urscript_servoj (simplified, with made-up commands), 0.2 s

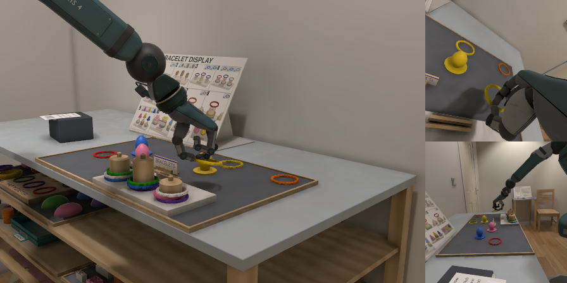R joints -15 19 111 16 0, 584 159 869, -4 -1 -100, 96 26 -4, 0, tips 18 36 106, 19 53 108, 7 44 65. Torso joints 489. Base. Camera 551 -781 1135, 7 97 -23, 100 -7 0
servoj([-0.2667, 0.3347, 1.9302, 0.2758, -0.0017])
rq_move(255)
set_thumb([0.018, 0.036, 0.106])
set_index([0.019, 0.053, 0.108])
set_middle([0.007, 0.044, 0.065])
set_torso([0.489])
set_base([0.000, 0.000, 0.0000])

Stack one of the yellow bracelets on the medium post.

servoj([-0.3121, 0.2182, 2.0388, 0.3147, -0.0016])
rq_move(254)
set_thumb([0.018, 0.040, 0.105])
set_index([0.020, 0.049, 0.106])
set_base([0.000, 0.000, 0.0003])
